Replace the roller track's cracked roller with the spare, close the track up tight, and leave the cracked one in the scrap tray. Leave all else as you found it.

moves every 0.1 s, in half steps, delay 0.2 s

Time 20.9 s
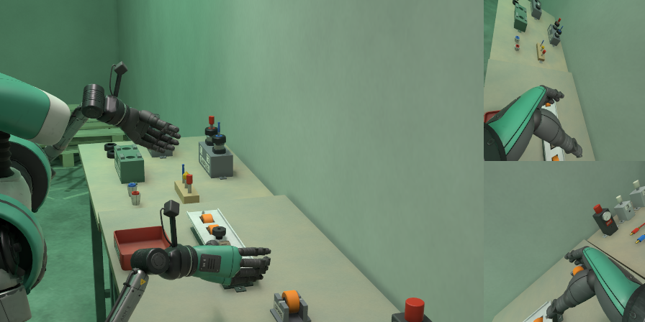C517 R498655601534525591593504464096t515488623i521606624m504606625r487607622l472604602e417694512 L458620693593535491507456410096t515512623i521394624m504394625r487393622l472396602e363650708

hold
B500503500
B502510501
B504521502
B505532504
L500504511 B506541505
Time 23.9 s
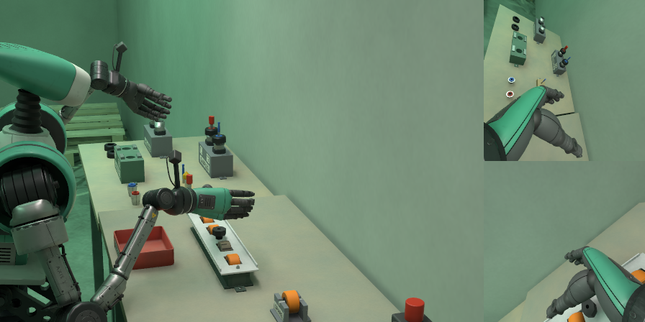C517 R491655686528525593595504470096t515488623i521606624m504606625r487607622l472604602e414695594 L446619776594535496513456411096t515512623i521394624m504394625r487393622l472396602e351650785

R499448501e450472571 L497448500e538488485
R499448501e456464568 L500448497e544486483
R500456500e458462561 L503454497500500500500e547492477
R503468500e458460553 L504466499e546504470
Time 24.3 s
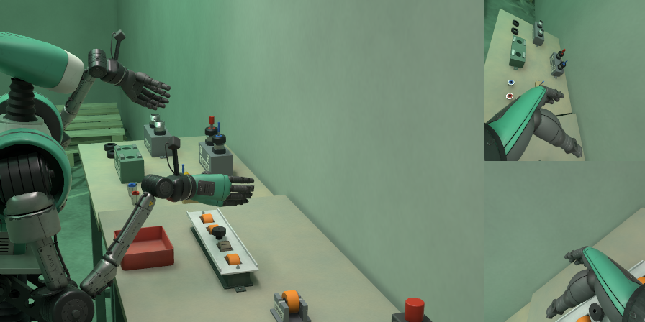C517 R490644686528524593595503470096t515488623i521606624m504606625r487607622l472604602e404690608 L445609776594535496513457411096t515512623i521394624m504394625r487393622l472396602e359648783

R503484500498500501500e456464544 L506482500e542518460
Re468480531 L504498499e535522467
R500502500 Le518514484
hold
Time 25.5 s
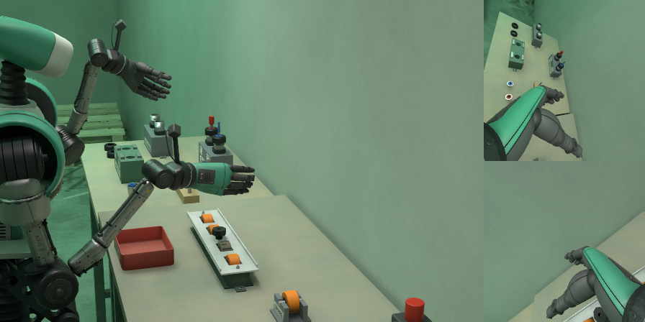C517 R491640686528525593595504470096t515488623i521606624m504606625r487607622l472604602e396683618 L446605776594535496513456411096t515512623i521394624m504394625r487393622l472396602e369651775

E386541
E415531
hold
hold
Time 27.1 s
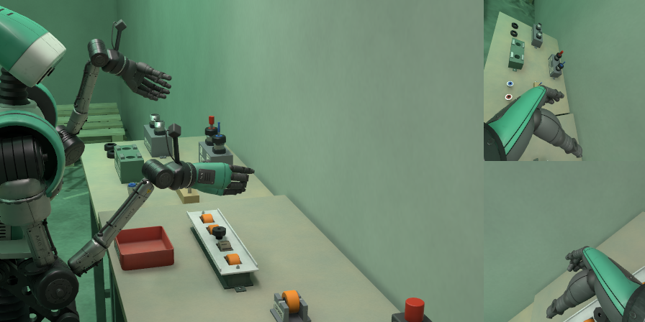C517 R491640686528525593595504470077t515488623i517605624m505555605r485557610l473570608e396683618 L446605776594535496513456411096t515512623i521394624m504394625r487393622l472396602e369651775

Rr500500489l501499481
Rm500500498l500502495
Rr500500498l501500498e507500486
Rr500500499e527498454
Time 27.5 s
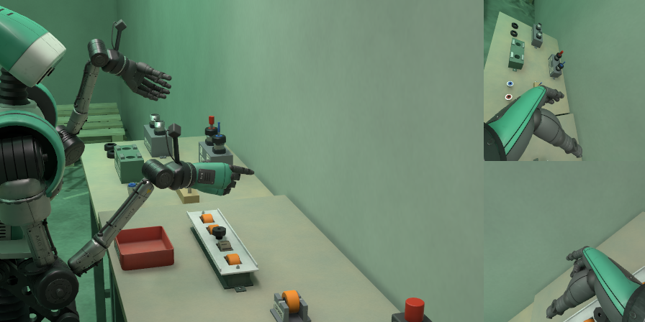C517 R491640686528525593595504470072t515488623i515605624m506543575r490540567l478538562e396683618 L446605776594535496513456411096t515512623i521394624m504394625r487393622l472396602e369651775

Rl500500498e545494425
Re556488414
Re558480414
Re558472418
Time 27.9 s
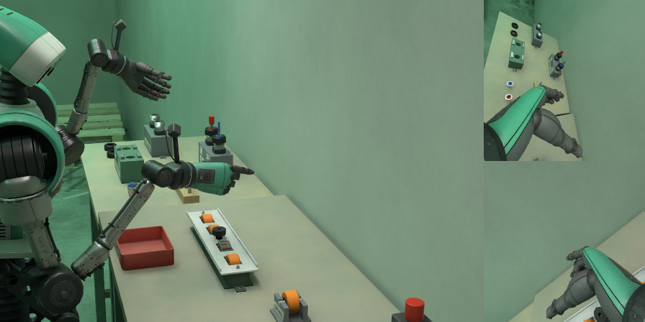C517 R491640686528525593595504470072t515488623i515606624m506544575r490540566l479539560e404682605 L446605776594535496513456411096t515512623i521394624m504394625r487393622l472396602e369651775

Re558464422
Re555456426
Re555450432
Re552446437
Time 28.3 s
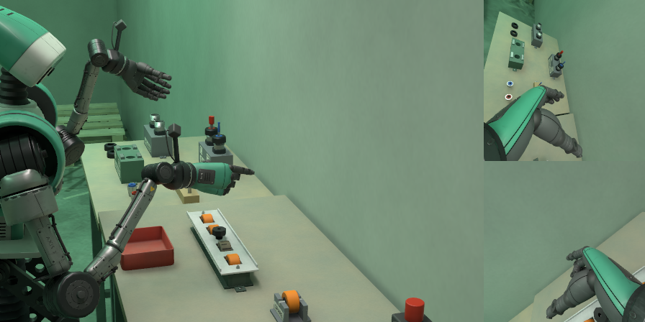C517 R491640686528525593595504470072t515488623i515606624m506544575r490540566l478539560e416675589 L446605776594535496513456411096t515512623i521394624m504394625r487393622l472396602e369651775

R500500498500500500500e550442445
Re548438451
Re545436457
Re541434463
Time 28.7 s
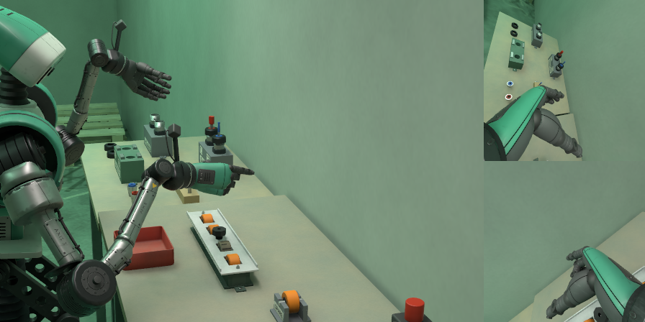C517 R491640686528524593595504470072t515488623i515606624m506544575r490540566l478539560e427663577 L446605776594535496513456411096t515512623i521394624m504394625r487393622l472396602e369651775

Re538434469
Re534434474
Re532436478
Re529436484
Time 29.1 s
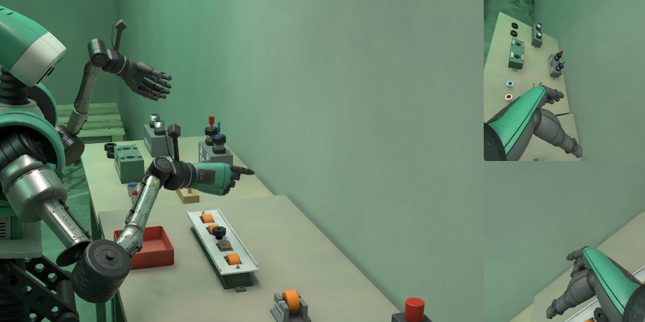C517 R491640686528524593595504470072t515488623i515606624m506544575r490540566l478539560e435649570 L446605776594535496513456411096t515512623i521394624m504394625r487393622l472396602e369651775

Re527438490
Re523440490
Re521442493
Re518442495
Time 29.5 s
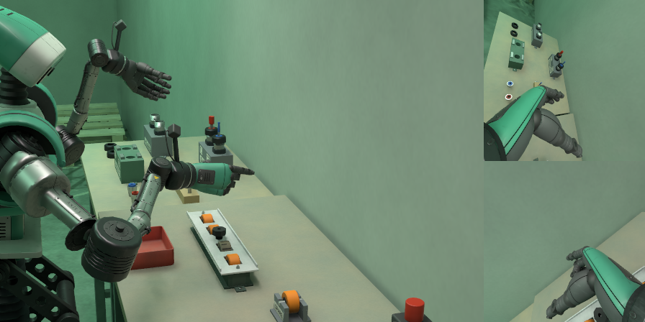C517 R491640686528524593595504470072t515488623i515606624m506544575r490540566l478539560e441636567 L446605776594535496513456411096t515512623i521394624m504394625r487393622l472396602e369651775

Re518442499
Re516444501
R502500500498500500500t500504501i500497501e514450505
R502502502494502504500t500509502i500491502e510472507
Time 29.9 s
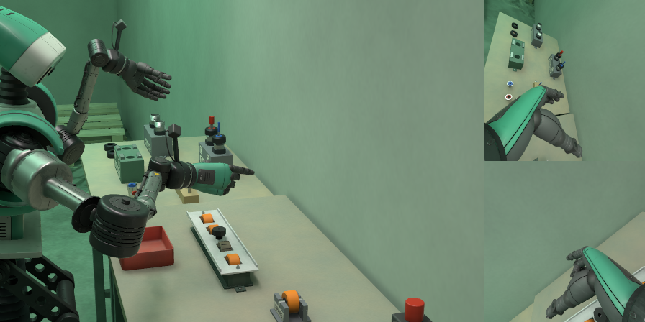C517 R491640686528524593595504470072t515488623i515606624m506544575r490540566l478539560e444624566 L446605776594535496513456411096t515512623i521394624m504394625r487393622l472396602e369651775

R502506504487504507500t500511501i500489501
R502512504481508513500t500513500i500488500
R502514506477510514500t500510500i500489500
R501518508473512518500t500511500i500488500
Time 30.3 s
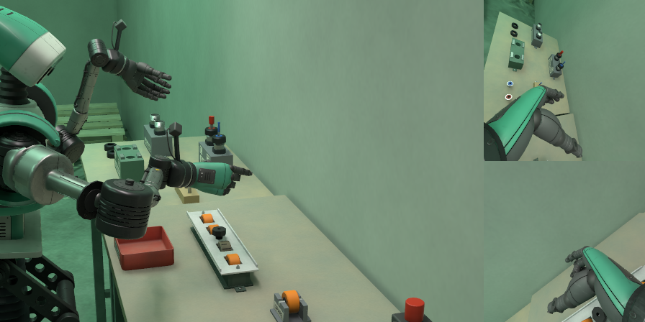C517 R491641686529530591594505468056t515498625i515595626m506544575r490540566l478539560e447620569 L446605776594535497513456411096t515512623i521394624m504394625r487393622l472396602e369651775

R502518506471512520500t500513500i500488500
R500518504469512520500t500507500i500494500m500500499
R498516504469514520500t500498500i499500500
R496514504471514520500t500501500i500498500
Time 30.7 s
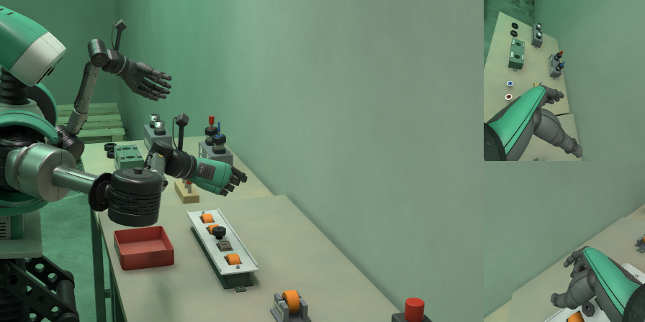C517 R492646687531552580590511458034t515513625i516580625m506544575r490540566l478539560e452616577 L446605776594535496513456411096t515512623i521394624m504394625r487393622l472396602e369651775

R496514502471512518500
R496512500471512518500i500497500m500500501e517476549
R494510500471514520500t500507499i500493499m500499500
R492508497469514520500t501519497i502481497m500500497r500500497l501500498
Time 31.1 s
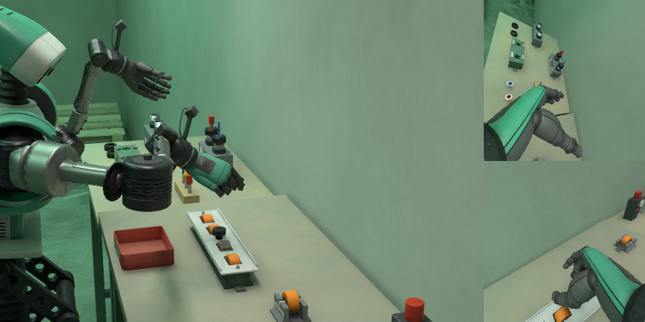C517 R491650687529572563584512447032t515514625i515578625m506544574r490540566l478539560e456612587 L446605776594535497513456411096t515512623i521394624m504394625r487393622l472396602e369651775

R490508497469512520500t500501500i500501500m500500501r499500500l501500500
R490506497471512520500m500500501r500500501
R490504497471512520500l500500501
R488502497471512518500e504482556
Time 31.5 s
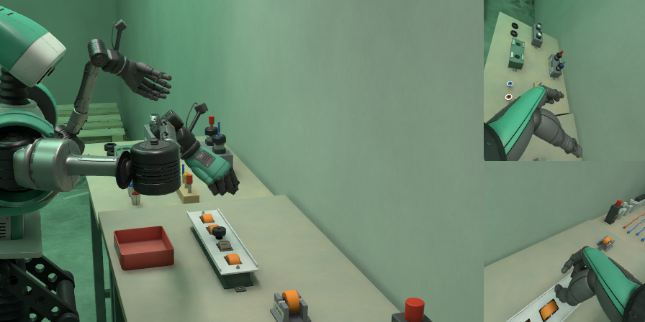C517 R489653686523587543577511437019t516523624i516570625m506543573r490540565l479539559e458609598 L446605776594535497513456411096t515512623i521394624m504394625r487393622l472396602e369651775

R488504497471514518500e500468554
R490512499471514518500e498470558
R492524499473512518500e496476558
R494544500475510516500e494482556 L500500500
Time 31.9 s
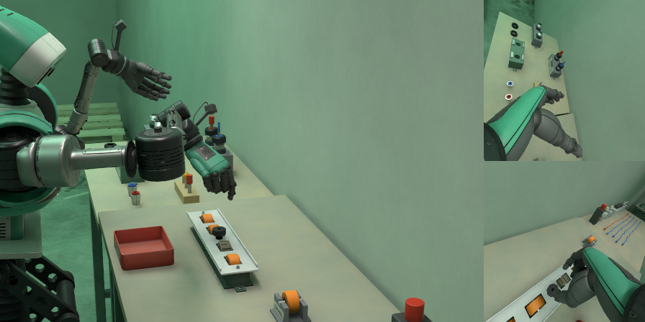C517 R486654684513597521569507428028t515517624i515577625m506543574r490540566l479539560e458603610 L446605776594535497513456411096t515512623i521394624m504394625r487393622l472396602e369651775

R500550502477508514500e492486556
R502542502483506511500e493496542
R500528500492504505500
R500512500498502502500
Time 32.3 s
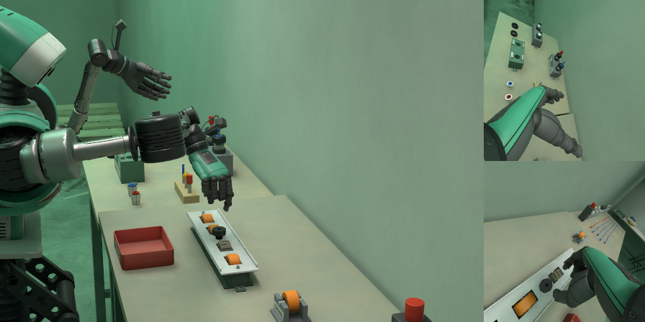C517 R485663684502600503563501422028t515517624i515577625m506543574r490540566l479539560e457601621 L446605776594535497513456411096t515512623i521394624m504394625r487393622l472396602e369651775

hold
R500498498500500500500
hold
R500500500
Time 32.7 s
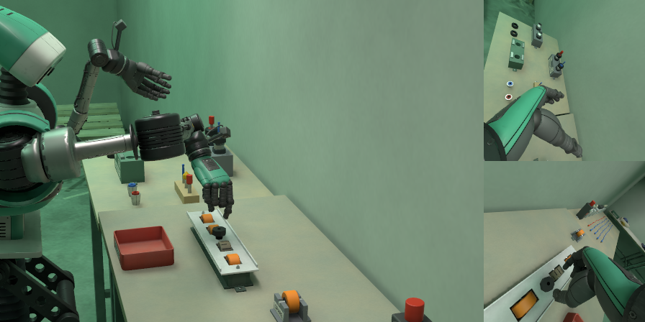C517 R485666684500600500562500421028t515517624i515577625m506543574r490540566l479539560e457602622 L446605776594535496513456411096t515512623i521394624m504394625r487393622l472396602e369651775

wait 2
R500510504500502500500
R501522508
R501536510500502500500
R501546512500502500500
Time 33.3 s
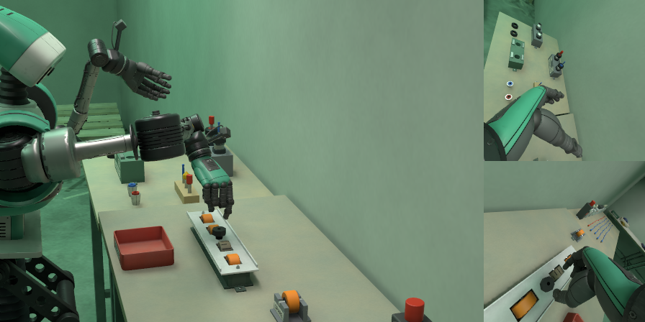C517 R485667684500600500561500421028t515517624i515577625m506543574r490540566l479539560e457603623 L446605776594535496513456411096t515512623i521394624m504394625r487393622l472396602e369651775

R501546510
R500538506t500504500i500498500
R500528502t500510500i500492500
R500518500t500512500i500489500
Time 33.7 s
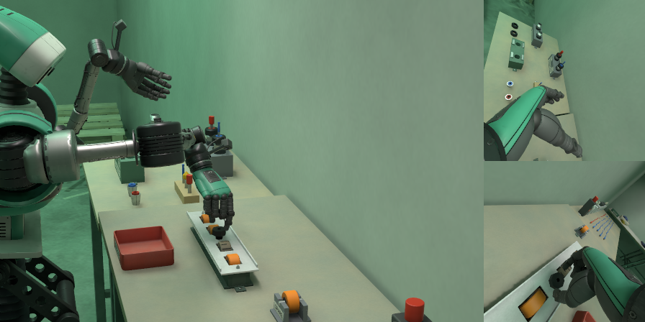C517 R486676686500600500560500420028t515517624i515577625m506543574r490540566l479539560e456608626 L446605776594535496513456411096t515512623i521394624m504394625r487393622l472396602e369651775

R500508498t500503500i500498500
Rt501508498i501493498m500500498r500500498l500500499
Rt501516495i502485495m500500497r500500497l501500497
Rt501520494i502481495m500500497
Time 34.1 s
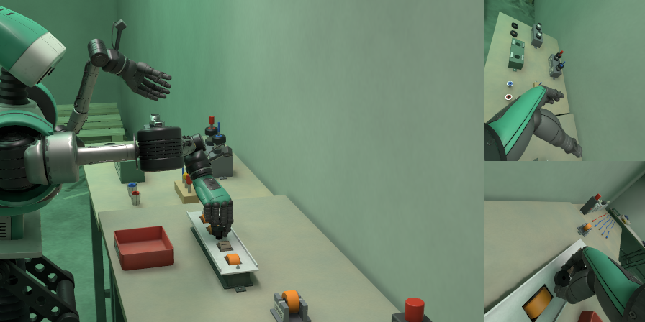C517 R486680687500600500560500420018t515524625i515571625m506543574r490540566l479539559e456610627 L446605776594535496513456411096t515512623i521394624m504394625r487393622l472396602e369651775

R500500500500494500500m500500497r500500497l501501497
R500500500500458500500t501520494i502481495m500500497r500500497e506480474
R502500498500420500500m500500497r500500497l500500498
R502500498500402500500m500500497r500500497l500500498
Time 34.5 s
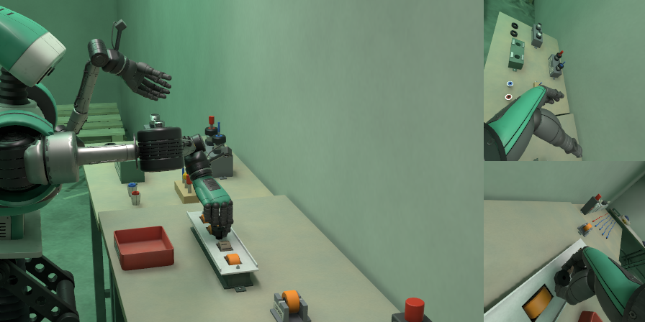C517 R486680687500600500564500423015t515526624i515569625m506543570r490540562l479540556e457608624 L446605776594535496513456411096t515512623i521394624m504394625r487393622l472396602e369651775

R502500498500398500500e506472418
R502500498500396500500i503482495m500500497r500501497l500501498
R502502498500396500500e496480412
R502502498502398502500
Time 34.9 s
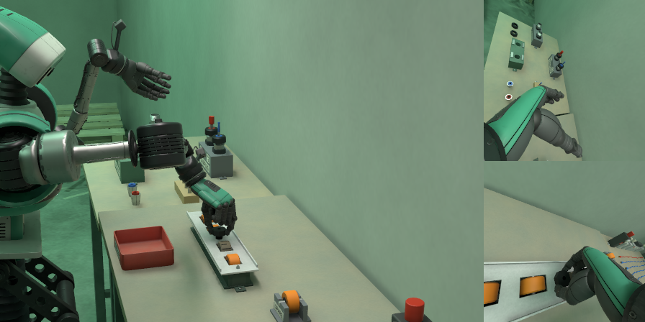C517 R485680687500600500599500484015t516525624i515568625m507543567r491540559l479540554e458603608 L445604776594535496513456411096t515512623i521394624m504394625r487393622l472396602e369651775

R502502498502398502500i503483495m500501498r499501499l500501498e489492425
R504502498502404500500
R502502498500410500500e489480461
R504502498500418500500m500501499r500501499
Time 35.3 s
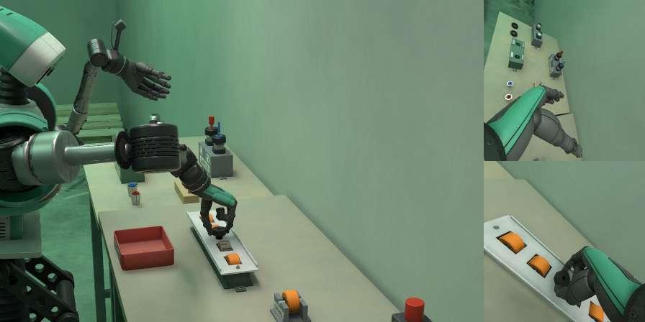C517 R485680687500600500583501555016t516525624i515568625m507544564r490541557l479541552e456600593 L445605776594535496513456411096t515512623i521394624m504394625r487393622l472396602e369651776

R504502498502430502500
R504502500502436502500
R504502500502436500500e503562482
R504500502502432500500e505594488
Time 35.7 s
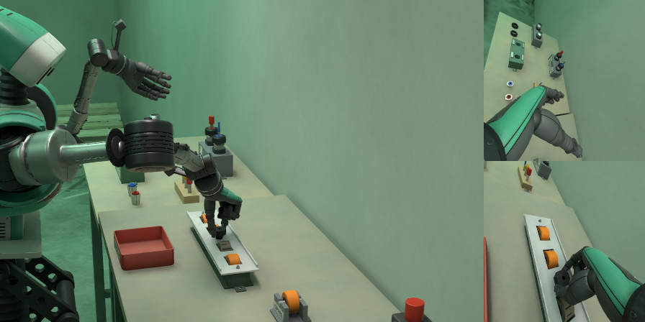C517 R485680687500600499541501591016t516526624i515568625m506545563r490542556l478541551e455599589 L445605776594535496513456411096t515512623i521394624m504394625r487393622l472396602e369651775

R504502500502428502500e504600504
R504502500500420502500
R504502500500408502500
R502502502500400502500t498520494r500501499
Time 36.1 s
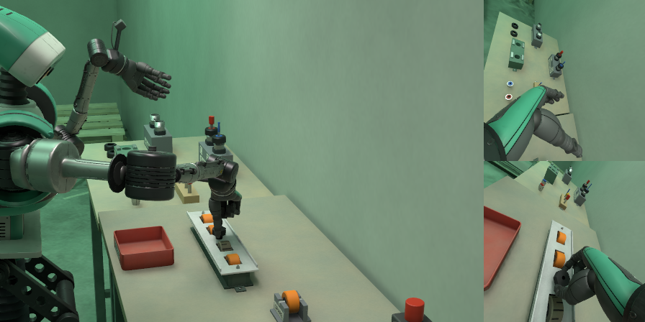C517 R485680686500600500491500600016t517526624i515568625m506545563r490542556l478541551e456617590 L445604776594535497513457411096t515512623i521394624m504394625r487393622l472396602e369651775

R502502502502396502500
R502502502500396502500e504506617
R502502502500396502500
R502502504500396500500
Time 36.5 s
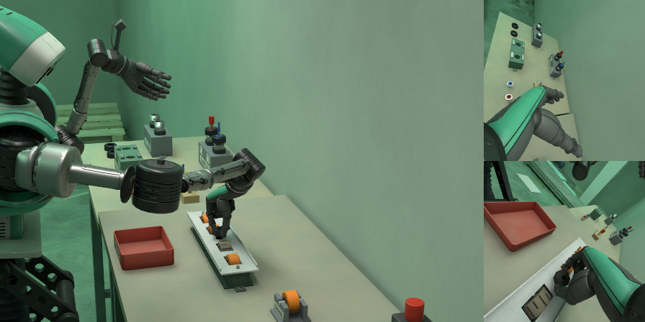C517 R485680686500600500427500569016t517526624i515568625m506545563r490543556l478541551e458622609 L446604776594535497513457411096t515512623i521394624m504394625r487393622l472396602e369651775

R500502504500396500500t497519494i503480494
R500500504498406500500
R500500504498428500500
R498500504498454500500t499509498i501490498
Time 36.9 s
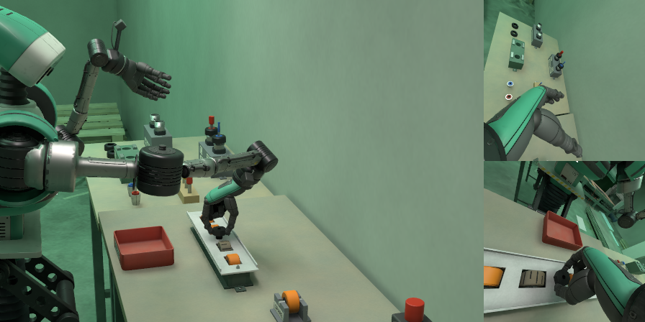C517 R486680686500600501400500501016t516527624i516569625m506545563r490543556l478541551e453621635 L446604776594535497513457411096t515512623i521394624m504394625r487393622l472396602e369651775

R498500502498478500500t501500500i499500500
Rt501499500i500501500
Rt500499500i500501500
Rt500498500i500502500
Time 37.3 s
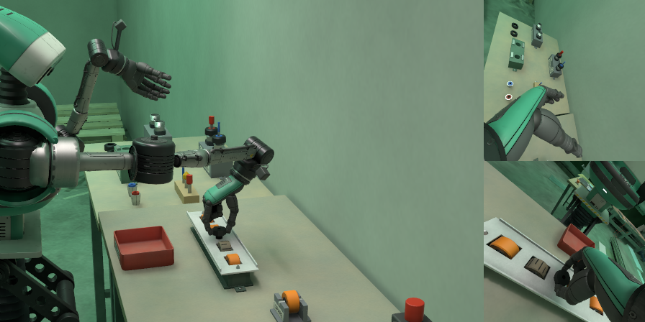C517 R486680686500600500404500472018t517525624i515570625m506545563r490543556l478541551e450620642 L446605776594535497513457411096t515512623i521394624m504394625r487393622l472396602e369651775

Rt500497500i500502500
Rt499494500i500505500m500499504r500499504l500500502
Ri500503500m500498507r500499503l500499503
Rt499496500m500498507r500498507l501498506
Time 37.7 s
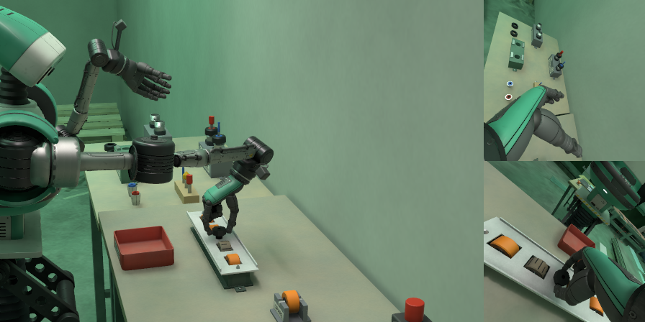C517 R486680687500600500404500472021t517523624i516573625m506545563r490543556l478541551e450620642 L446605776594535496513456411096t515512623i521394624m504394625r487393622l472396602e369651775

Rm500500506r500499504l500499503
R500500500500524500500t499499500m500500505r500500504
R500500500500568500500r500500502l500500502e533500426
R502500498500600500500r500500502
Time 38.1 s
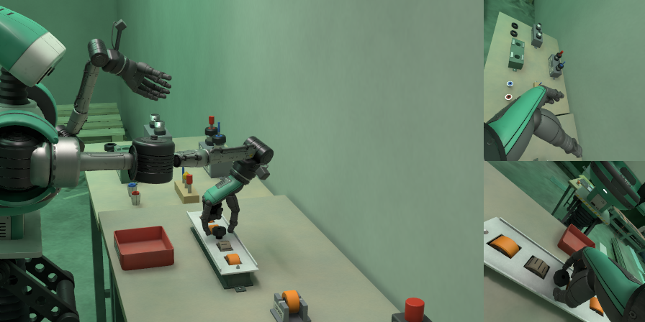C517 R485680687500600499403500474026t516518624i516576625m507543571r490541562l478540556e451621640 L446605776594535496513456411096t515512623i521394624m504394625r487393622l472396602e369651775

R502498496502610500500r500500502e536506360
R500498498502612500500r500500502l500500502
R498498500502614500500r500499501e510500362
R498498500502614500500r500499501
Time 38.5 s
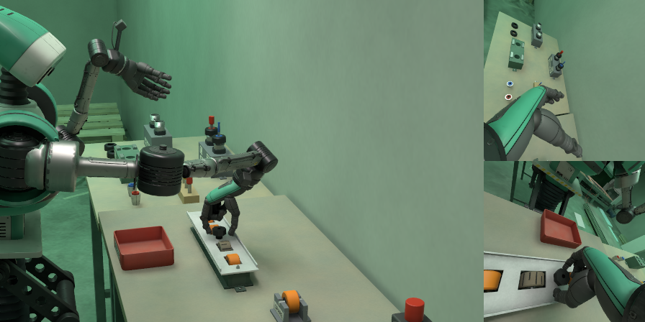C517 R486680686501600499410501543027t515518624i516576625m506543574r490541565l478540558e458622614 L446605776594535496513456411096t515512623i521394624m504394625r487393622l472396602e369651775

R498498500502614500500
R498498500504604500500l501499501e486468411
R498498500502590500500
R500498500502582498500e493446463
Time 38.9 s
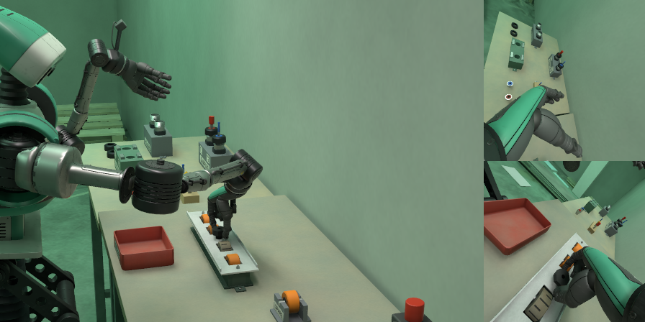C517 R486680687500600498470502595027t515518624i516576625m506543574r490540566l478540559e456618591 L446605776594535496513456411096t515512623i521394624m504394625r487393622l472396602e369651775

R500500500502576498500
R500498500502570500500e498446498
R498500500500568502500
R498500500500572500500
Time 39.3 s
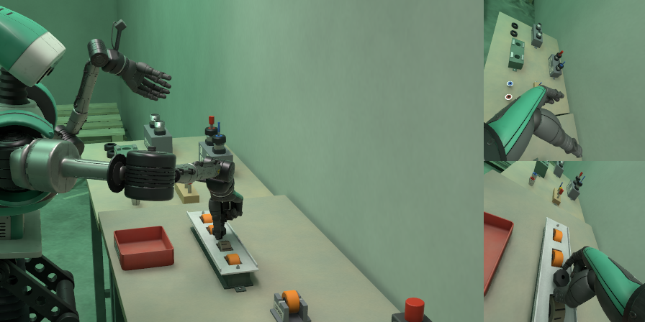C517 R486680686500600500527500596027t515518624i516575625m506543574r490540566l479539560e455607587 L446605776594535496513456411096t515512623i521394624m504394625r487393622l472396602e369651775

R500500500500580500500
R502498500500588500500e509502537
R502498502500598498500
R502498502500608498500e515508577
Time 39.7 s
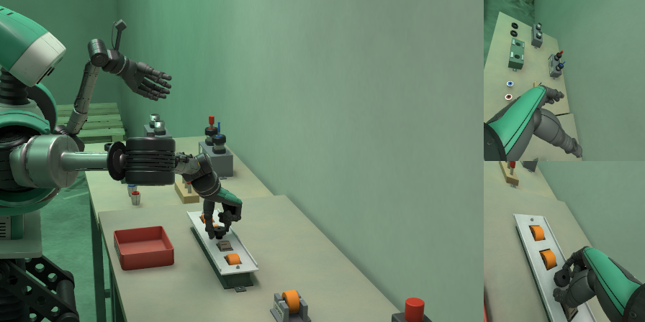C517 R485680686499600500573501568027t515518624i516576625m506543574r490540566l479539560e456605591 L446605776594535496513456411096t515512623i521394624m504394625r487393622l472396602e369651775

R500498502498612500500
R500498502498612500500e507516599
R498498500498612500500
R496500500498614500500e493528596
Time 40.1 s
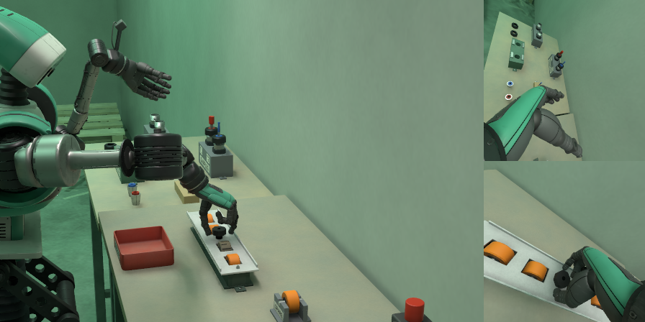C517 R486680687500600501600500497027t515518624i516576625m506543574r490540566l479539560e459607607 L446605776594535496513456411096t515512623i521394624m504394625r487393622l472396602e369651776

R496500500498614502500
R496500502498612502500t500501500i500499500
R496502500498594502500t500507500i500493500e481526567
R498502500498570500500t500511500i500489500e484502551
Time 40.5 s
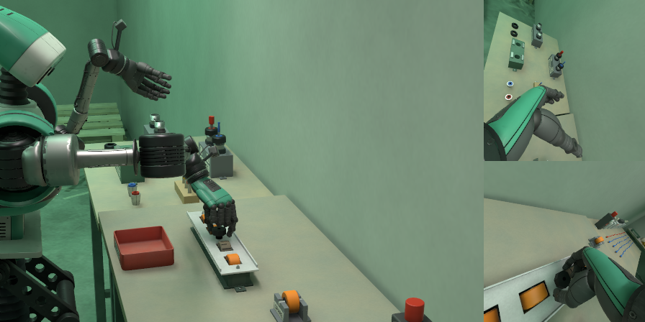C517 R486680687501600501566500425027t515518624i516575625m506543574r490540566l479539560e456614626 L446605776594535497513456411096t515512623i521394624m504394625r487393622l472396602e369651775

R500498500500540500500t500504500i500496500r500500499l500500499
R498498500t501509498i501491498m500500498r500500497l500500498
Rt502516496i502483495m500500497l501500497
R498500500500500500500t502518495i502481494m500500497r500500497
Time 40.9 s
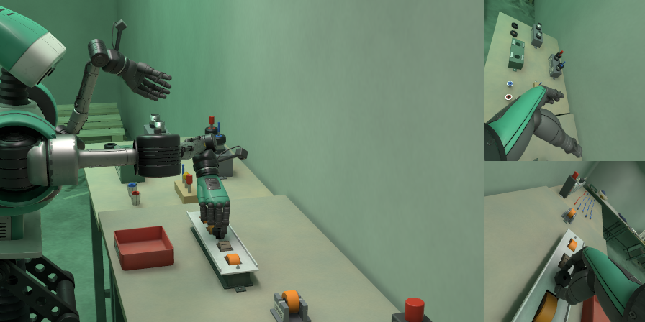C517 R486680687501600500528500404018t515524624i516570626m507543574r490540566l479539559e454615633 L446605776594535496513456411096t515512623i521394624m504394625r487393622l472396602e369651775

Rt501520495i502479494m500500497r500500497l501501497
R498498500500496500500t502520494m500500497r500500497
R500498500500462500500m500500497r500500497l500500498
R500500500500420500500m500500497r500500497l500500498e515470455
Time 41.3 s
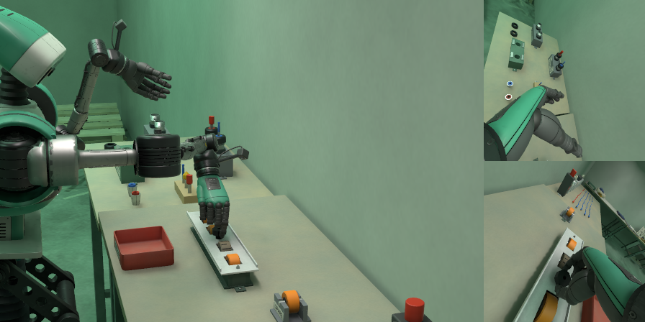C517 R486680687501600500528500404015t515526624i515569625m507543569r491540561l479540555e455615633 L446605776594535496513456411096t515512623i521394624m504394625r487393622l472396602e369651775

R500500498500396500500
R500498498500390500500t501519495m500500497r500501498l500501498e516462421
R502500498500388500500
R502500498500388502500e505466406
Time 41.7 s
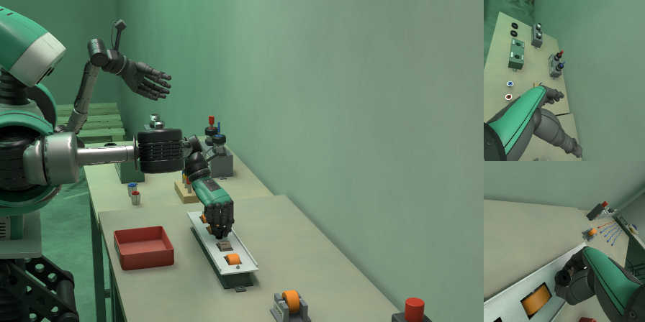C517 R485680687500600500582500443015t516526624i515568625m507543566r491540558l479540553e458608620 L445605776594535496513456411096t515512623i521394624m504394625r487393622l472396602e369651775

R502500498500390502500t500520494m500501498r499501499l500501499
R502500498500390500500e493480405
R502502498502388500500
R502502498502390500500t499521494m500501499r500501499l500501499e487492427
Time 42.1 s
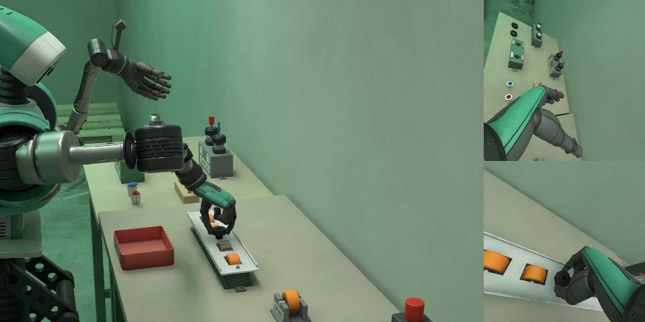C517 R485680687500600499598500522016t516525624i515568625m507544563r490541557l479541552e458603601 L446605776594535496513456411096t515512623i521394624m504394625r487393622l472396602e368651775

R502502496502404500500e487478451
R504502496502422502500
R506502498500434502500
R506500498500436500500
